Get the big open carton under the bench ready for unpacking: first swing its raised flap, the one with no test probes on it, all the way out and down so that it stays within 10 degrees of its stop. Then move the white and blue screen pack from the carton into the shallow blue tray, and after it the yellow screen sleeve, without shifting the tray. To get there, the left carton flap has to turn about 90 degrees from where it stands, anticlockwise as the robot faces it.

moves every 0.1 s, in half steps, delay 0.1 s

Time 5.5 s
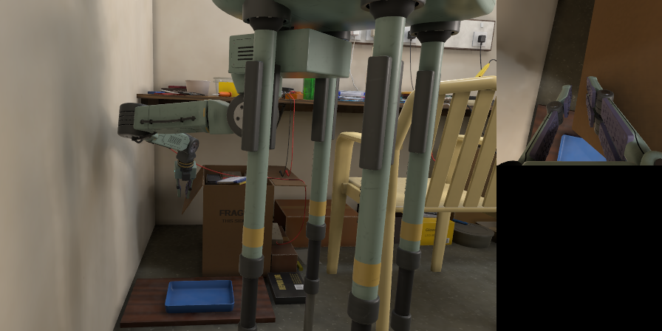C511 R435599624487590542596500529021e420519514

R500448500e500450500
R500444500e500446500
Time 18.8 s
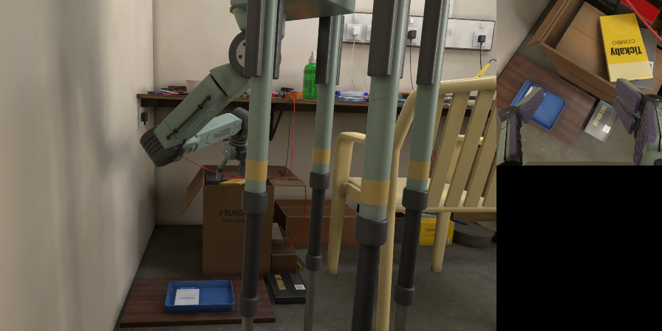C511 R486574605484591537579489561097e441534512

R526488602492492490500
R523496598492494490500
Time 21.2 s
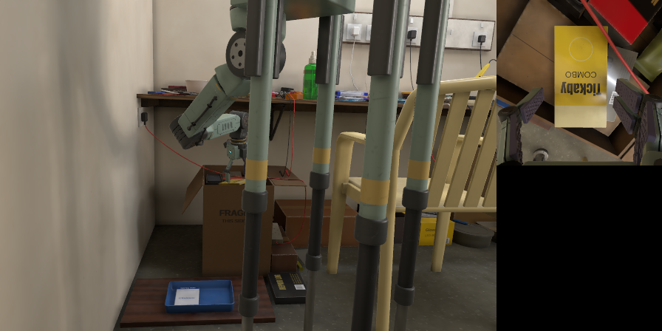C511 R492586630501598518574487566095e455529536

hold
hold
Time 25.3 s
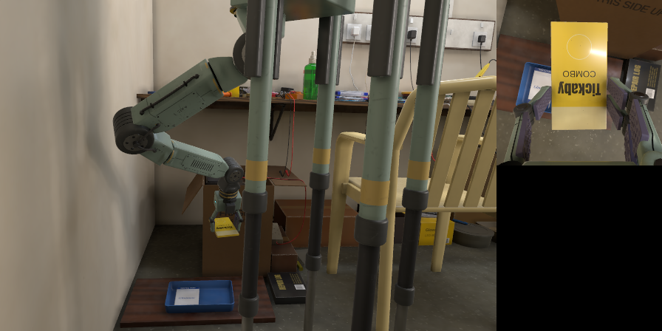C511 R481622565494592538596496527077e428525485

R475600468492518500500e515524490
R479600469494516500500e520530495
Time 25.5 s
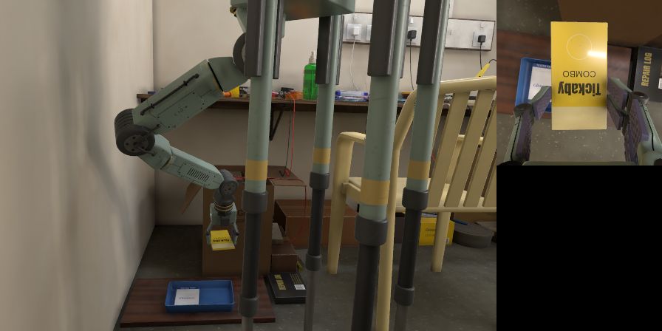C511 R479633562496594535598496521077e429528484

R484598475496512501500e537548479
R489602478496508501500e559570458
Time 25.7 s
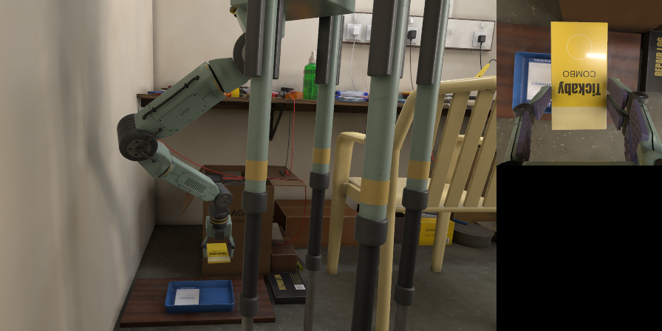C511 R477644559498594533599497515077e433533483

R494606484498504499500e591594434
R499602489500502500500e618602427
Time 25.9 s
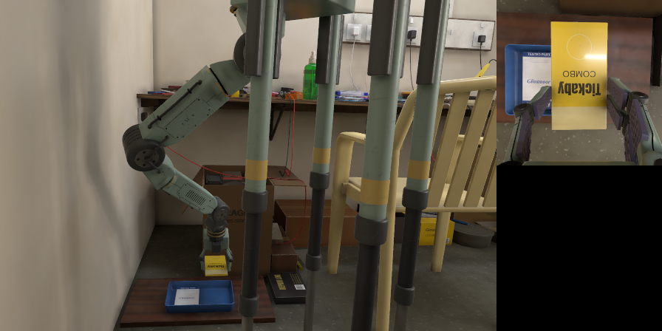C511 R475655556499595532599497512077e442542476

R502590492e618586447
R501576496e592558482
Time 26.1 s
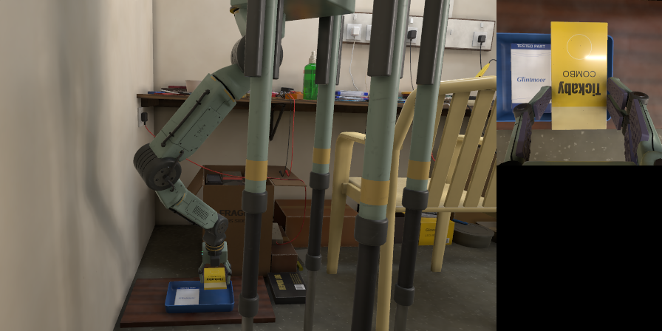C511 R476667555500595532599497512077e455552470

R499560498e556534509
R500546500
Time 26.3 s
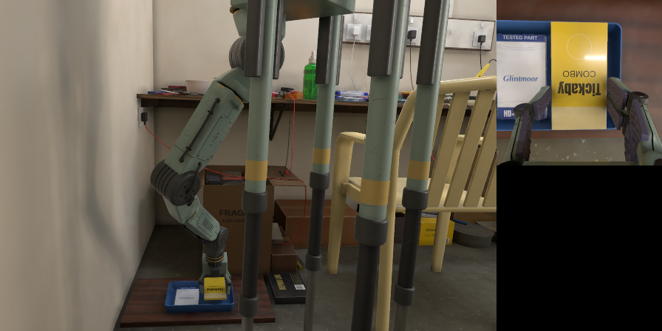C511 R476675555499595532599497512077e461556471

R500528500
R500512500500500500510
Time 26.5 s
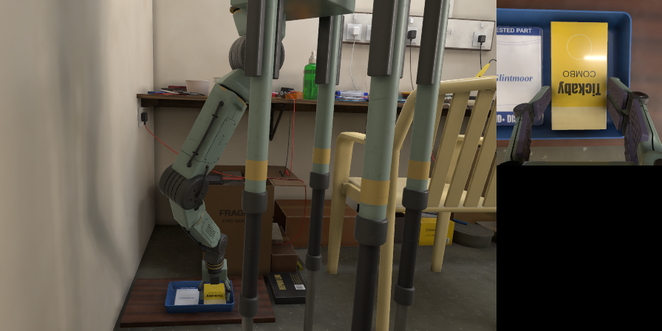C511 R476679555499595532599497512077e464557473

R498502499500500500509
R500500500
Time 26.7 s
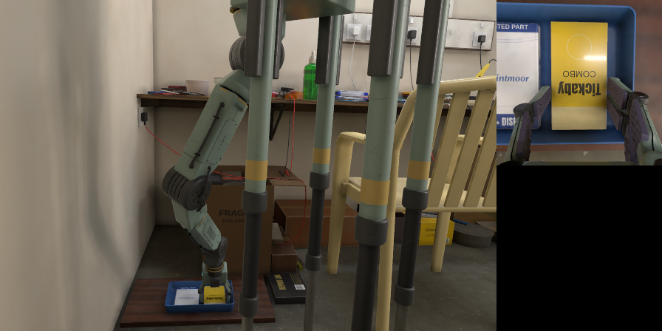C511 R476680555499595532599497512080e464557473

hold
hold
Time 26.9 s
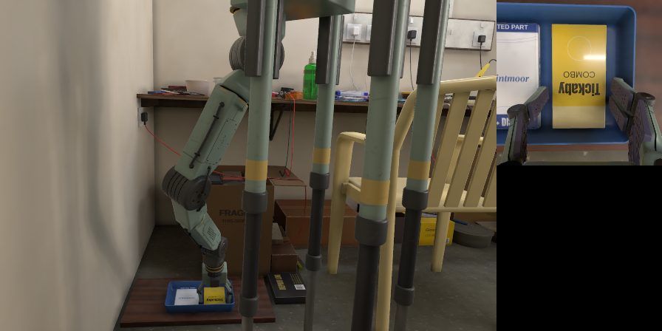C511 R475680555499595532599497512086e464557473

hold
R501476498
R501448498e483488464
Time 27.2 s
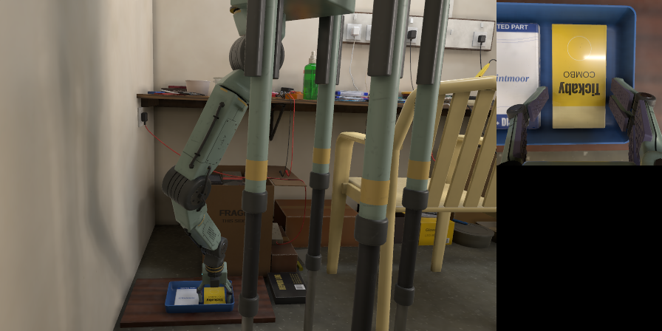C511 R476680555499595532599497512086e464557473

R499426498e483484450
R501416498500500500534e478478451
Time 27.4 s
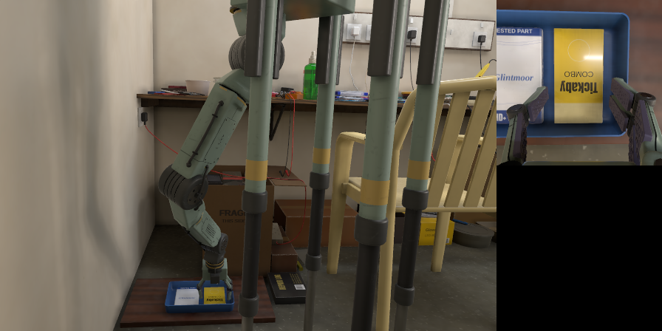C511 R476672555499595532599497512086e461555467

R499410496e470472457
R499408496
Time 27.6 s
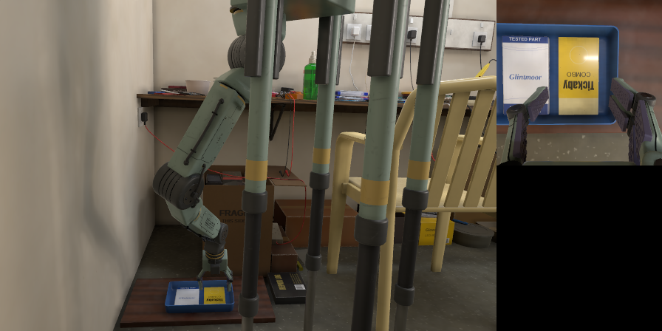C511 R476663554499595532599497512090e458552462

R499412496
R501422496
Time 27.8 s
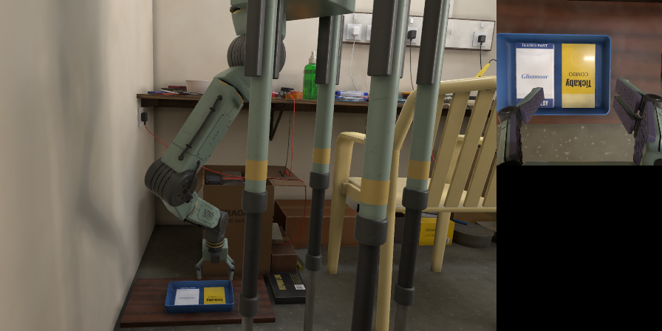C511 R475653554499595532599497512105e454549458

R501438496
R501454498
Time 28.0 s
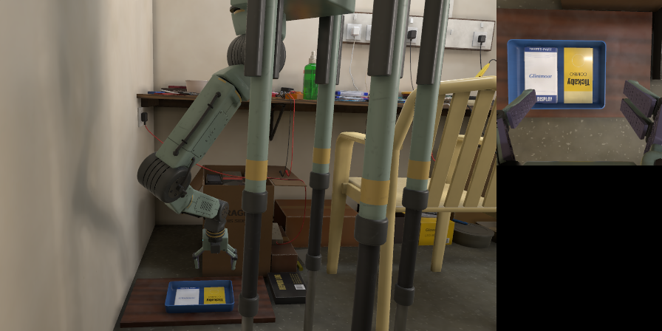C511 R476645553499595532599497512120e452546456

R501476498
hold
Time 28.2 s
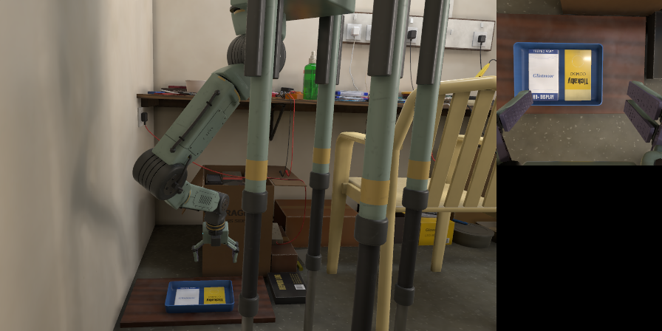C511 R476640553499595532599497512120e451545455

hold
hold
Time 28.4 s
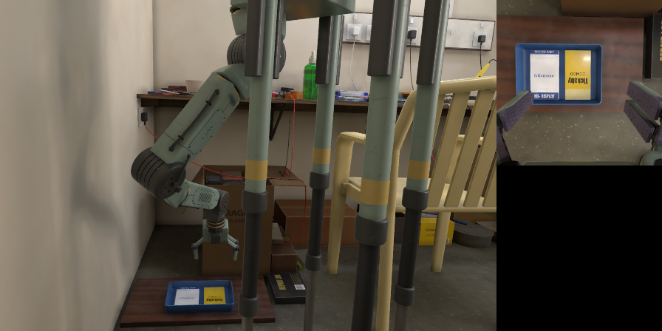C511 R476640553499595532599497512120e451545455

hold
hold
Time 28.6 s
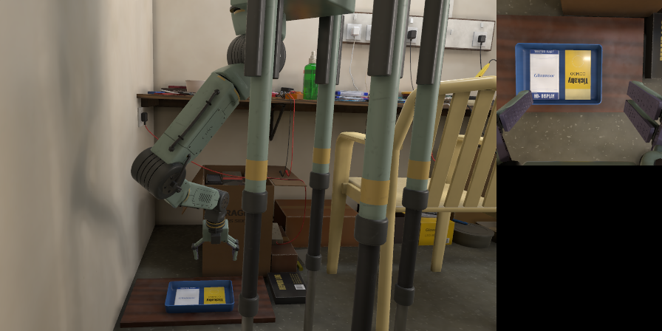C511 R476640553499595532599497512120e451545455

hold
hold
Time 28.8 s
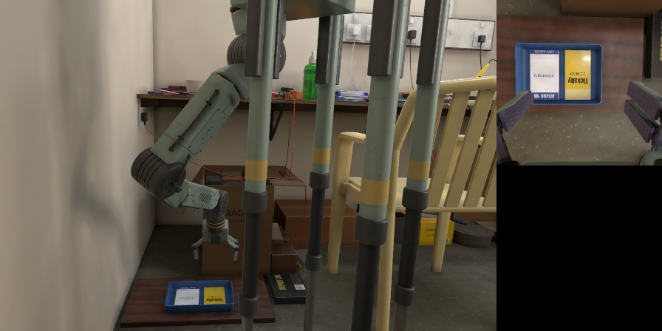C511 R476640553499595532599497512120e451545455

hold
hold
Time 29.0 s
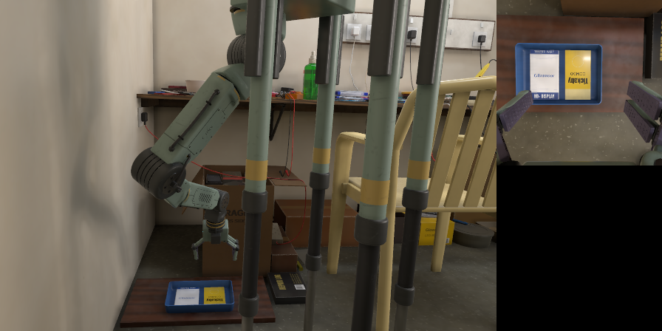C511 R476640553499595532599497512120e451545455

done
